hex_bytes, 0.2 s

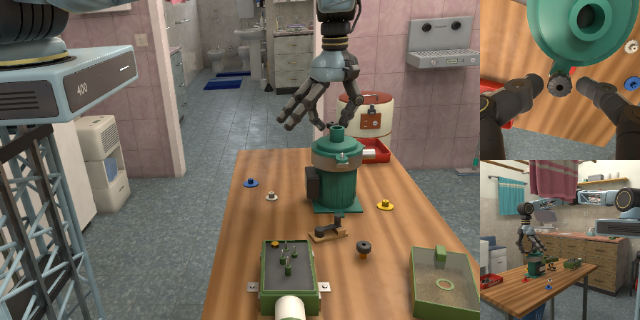R 213 297 906, -1 100 0, -98 -1 -20, 36, tips 0 -31 176, 30 124 157, 0 29 178, -30 125 156. Base. Camera 488, -3 39 92, 100 7 0

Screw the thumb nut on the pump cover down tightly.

8088047FE8137F5407C2B800800800800800800800800800800800800800800800
